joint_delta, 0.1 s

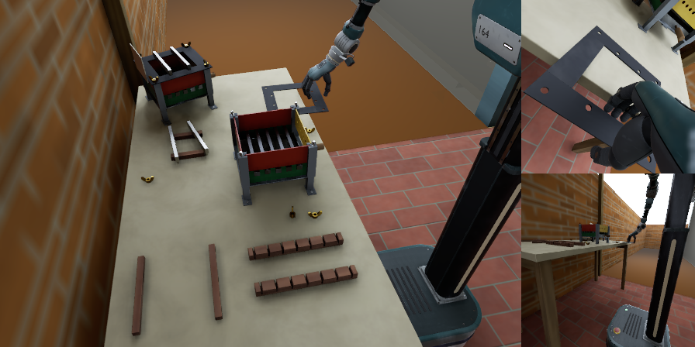R joints 32 81 -110 66 62 28 37, 269 -596 808, 0 1 -100, 100 -3 0, 52, tips 15 13 125, 21 81 125, 4 79 125, -13 81 122, -28 83 109. Torso joints 862. Base. Camera 686 649 1594, -10 -72 -68, -98 17 -4

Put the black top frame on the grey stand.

R502502500504497497502501t500500500i500500500m500502501r500500500l500500500 B500500500
